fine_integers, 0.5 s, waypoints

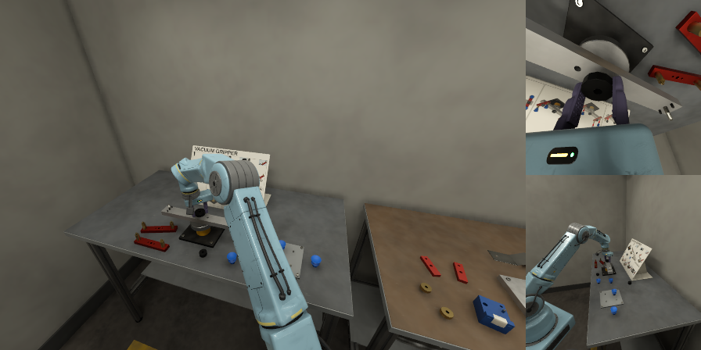R 685 -50 117, 0 0 -100, 18 98 0, 40. Base. Camera 12 128 663, 68 -54 -50, -62 -79 0
68485,-4966,11655,-2891,-31246,-61,3959,0,0,0

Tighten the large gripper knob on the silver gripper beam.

69997,-6313,11540,-19097,-24875,179,3030,2,-1,1
